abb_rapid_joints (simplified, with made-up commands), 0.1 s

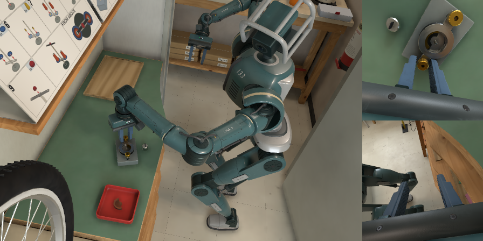R joints 26 108 -31 137 -27 47 -76, 291 -197 92, 9 81 -57, 99 -10 1, 50. L joints 93 48 -83 81 -90 100 158, 530 302 51, -1 1 -100, 82 57 0, 23. Torso joints 280. Base. Camera 361 1105 1009, -2 -70 -72, -99 -8 11
T_ROB_R: MoveAbsJ [26.3,108.0,-30.5,136.8,-26.6,46.9,-75.8], v10, fine, tool0;
T_ROB_R: g_MoveTo 49.8;
T_ROB_L: MoveAbsJ [93.2,47.7,-83.3,80.8,-89.7,100.0,157.9], v10, fine, tool0;
T_ROB_L: g_MoveTo 23.5;
Set_torso [279.6];
Set_base [0.0,0.0,0.0];

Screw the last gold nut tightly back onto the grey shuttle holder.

T_ROB_L: MoveAbsJ [93.2,47.7,-83.2,80.7,-89.6,100.0,157.7], v10, fine, tool0;
T_ROB_L: g_MoveTo 1.9;
Set_base [-0.1,-0.1,0.0];
